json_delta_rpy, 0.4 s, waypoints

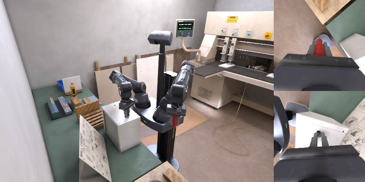R 416 151 269, 0 0 -100, 94 34 0, 13. L 261 462 322, 0 0 -100, 71 -71 0, 27. Base. Camera 921 1024 946, -51 -75 -43, -83 56 -1

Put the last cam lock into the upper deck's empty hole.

{"right": {"position": {"x": -0.3, "y": 3.9, "z": -1.8}, "rotation": {"roll": 0.0, "pitch": 0.0, "yaw": -0.1}, "grip": 0.00}, "left": {"position": {"x": 0.4, "y": 0.0, "z": 0.0}, "grip": 0.00}}
